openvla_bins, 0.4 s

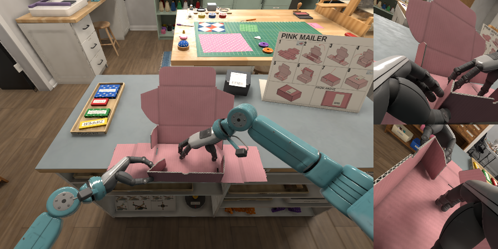R 39 115 589, -4 69 72, -99 -10 4, 96, tips 15 -10 122, 21 104 125, 4 104 126. L -112 152 522, 94 24 25, -1 74 -67, 21, tips 15 -29 123, 21 -64 124, 4 -67 124. Base. Head 0 48. Camera 1331, 0 -67 -74

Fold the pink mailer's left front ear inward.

128 128 128 128 128 128 223 128 128 128 128 128 128 129 129 127 82 132 123 133 128 130 159 128 146 129 128 111 129 128 113 129 128 128 128 128 128
